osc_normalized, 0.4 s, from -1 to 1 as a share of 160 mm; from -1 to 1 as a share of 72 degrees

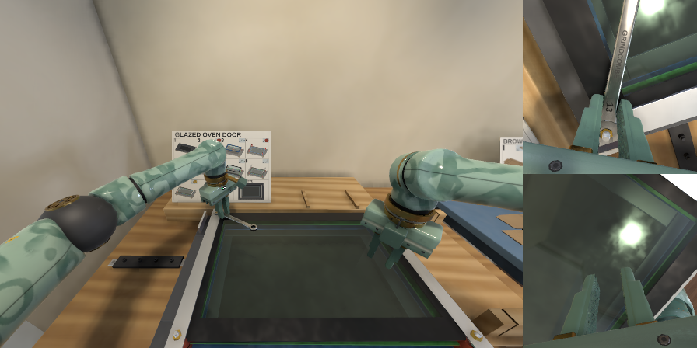R 438 -263 187, 0 0 -100, -72 -69 0, 24. L 640 127 130, -2 -5 -100, -83 56 -1, 16. Base. Head 0 30. Camera 196 0 536, 87 0 -50, 0 -100 0

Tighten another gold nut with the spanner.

[0.000, 0.000, 0.000, 0.000, 0.000, 0.000, 0.57, -0.016, -0.094, 0.058, 0.001, 0.006, 0.029, 0.99, 0.000, 0.000, 0.000, 0.000, 0.000]
